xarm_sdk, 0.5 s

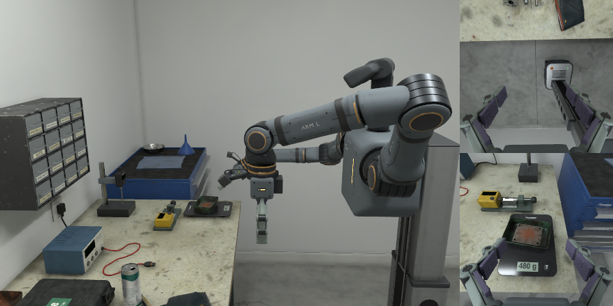R 593 -581 130, 79 0 -62, 0 -100 0, 106. L 401 336 339, 0 0 -100, 0 -100 0, 106. Camera 407 1204 767, 7 -96 -26, -100 -7 -2
right.set_servo_cartesian([592.8, -580.5, 129.5, 179.7, -51.9, 0.2])
right.set_gripper_position(846)
left.set_servo_cartesian([400.9, 335.9, 339.2, 180.0, 0.1, 0.0])
left.set_gripper_position(850)

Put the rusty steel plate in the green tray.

right.set_servo_cartesian([575.5, -587.6, 144.9, 179.8, -51.8, 3.1])
left.set_servo_cartesian([401.9, 336.6, 338.8, 180.0, 0.1, 0.0])
